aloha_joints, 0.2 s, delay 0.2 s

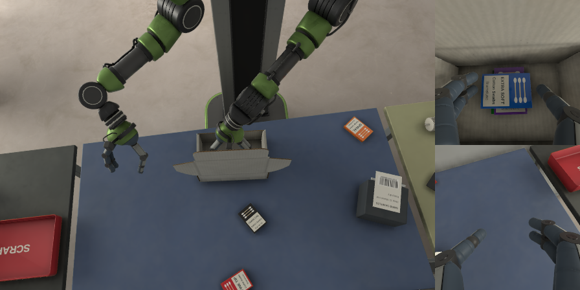R joints 48 -10 97 54 -88 35, 443 -411 152, 63 -12 -77, -19 -98 0, 67, tips 0 -43 145, 12 42 147, -12 42 146. L joints -48 -5 77 21 -29 104, 407 -90 47, 53 0 -85, -12 -99 -8, 94, tips 0 56 146, 12 -54 147, -12 -55 147. Torso joints 816. Base. Camera 740 -77 1016, -38 -6 -92, 4 100 -8
[-0.838, -0.079, 1.344, 0.373, -0.514, 1.811, 0.74, 0.000, 0.056, 0.146, 0.012, -0.054, 0.147, -0.012, -0.055, 0.147, 0.841, -0.174, 1.688, 0.940, -1.539, 0.609, 0.53, 0.000, -0.043, 0.145, 0.012, 0.042, 0.147, -0.012, 0.042, 0.146, 0.816, 0.000, 0.000, 0.000]

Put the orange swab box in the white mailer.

[-0.892, -0.200, 1.638, 0.232, -0.664, 1.994, 0.60, 0.000, 0.046, 0.146, 0.012, -0.049, 0.147, -0.012, -0.045, 0.147, 0.841, -0.175, 1.690, 0.940, -1.539, 0.609, 0.54, 0.000, -0.043, 0.145, 0.012, 0.041, 0.147, -0.012, 0.043, 0.147, 0.816, 0.000, 0.000, 0.000]
